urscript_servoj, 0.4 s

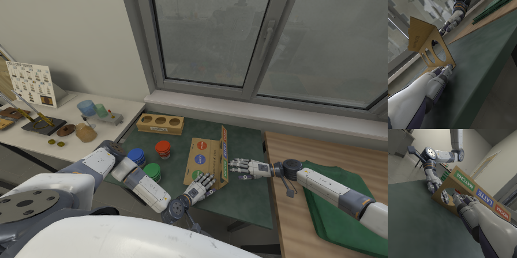R joints 50 48 -86 77 -33 52 70, 457 -143 739, -4 46 -89, -7 89 46, 32, tips 55 104 74, 27 143 96, 3 158 94, -18 145 98, -39 120 88. L joints 46 33 -123 112 -36 -67 107, 335 38 676, 29 -16 -94, -83 44 -33, 30, tips 56 -104 74, 27 -143 97, 4 -154 102, -17 -144 98, -40 -124 84. Torso joints 691. Base. Camera 124 23 1402, 65 19 -74, 28 -96 0
servoj([0.8643, 0.8340, -1.5051, 1.3497, -0.5725, 0.9078, 1.2190]) # right
rq_move(171) # right
set_thumb([0.055, 0.104, 0.074]) # right
set_index([0.027, 0.143, 0.096]) # right
set_middle([0.003, 0.158, 0.094]) # right
set_ring([-0.018, 0.145, 0.098]) # right
set_little([-0.039, 0.120, 0.088]) # right
servoj([0.8041, 0.5830, -2.1417, 1.9593, -0.6260, -1.1778, 1.8742]) # left
rq_move(176) # left
set_thumb([0.056, -0.104, 0.074]) # left
set_index([0.027, -0.143, 0.097]) # left
set_middle([0.004, -0.154, 0.102]) # left
set_ring([-0.017, -0.144, 0.098]) # left
set_little([-0.040, -0.124, 0.084]) # left
set_torso([0.691])
set_base([0.000, 0.000, 0.0000])

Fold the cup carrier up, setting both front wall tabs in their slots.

servoj([0.7486, 0.8591, -1.3628, 1.2713, -0.3556, 1.1624, 1.0420]) # right
rq_move(174) # right
set_middle([0.004, 0.154, 0.101]) # right
set_little([-0.040, 0.123, 0.085]) # right
servoj([0.8486, 0.5790, -2.1323, 1.9850, -0.4811, -1.1409, 1.8074]) # left
rq_move(222) # left
set_index([0.029, -0.134, 0.106]) # left
set_middle([0.006, -0.138, 0.116]) # left
set_ring([-0.016, -0.135, 0.107]) # left
set_little([-0.040, -0.125, 0.083]) # left
set_base([0.000, 0.000, -0.0002])
